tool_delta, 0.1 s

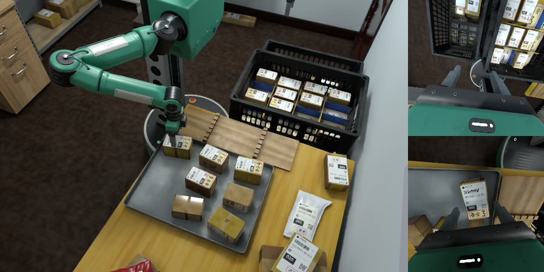R -115 1046 818, -1 100 0, 19 0 98, 83. L 408 866 1446, 0 100 1, -39 1 -92, 72. Base. Camera 1916, 0 79 61, 100 0 0

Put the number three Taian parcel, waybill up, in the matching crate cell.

R499500526500499500500 L500500500 B500500500
